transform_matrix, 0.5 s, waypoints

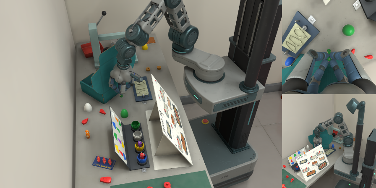R 502 -73 85, 12 -16 -98, 98 -14 15, 9, tips 0 -14 157, 15 0 157, 0 14 157, -14 0 157. Base. Camera 727 990 1026, -22 -71 -67, -94 33 -4
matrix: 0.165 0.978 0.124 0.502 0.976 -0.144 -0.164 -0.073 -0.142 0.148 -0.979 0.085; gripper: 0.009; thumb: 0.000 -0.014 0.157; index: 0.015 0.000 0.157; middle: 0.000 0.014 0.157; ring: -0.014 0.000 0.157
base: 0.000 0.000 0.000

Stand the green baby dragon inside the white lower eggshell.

matrix: -0.508 0.837 0.203 0.529 0.849 0.527 -0.050 -0.007 -0.149 0.147 -0.978 0.155; gripper: 0.000; thumb: 0.000 -0.007 0.153; index: 0.005 0.000 0.152; middle: 0.000 0.002 0.151; ring: -0.003 0.000 0.151
